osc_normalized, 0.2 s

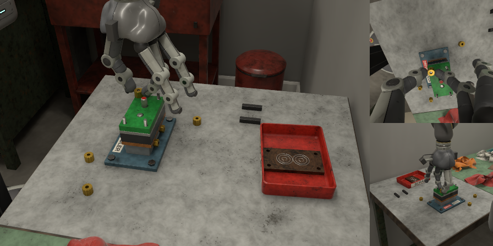R 479 64 107, 0 0 -100, 99 -15 0, 15, tips 0 -21 176, 30 99 174, 0 18 178, -30 97 176. Base. Camera 780 -533 512, -26 75 -60, 95 31 -3

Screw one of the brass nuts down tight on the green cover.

[0.001, 0.004, 0.010, 0.000, -0.001, 0.665, 0.73, 0.000, -0.009, 0.000, 0.000, 0.000, 0.000, 0.000, 0.011, 0.001, 0.000, 0.000, 0.000, 0.000, 0.000, 0.000]
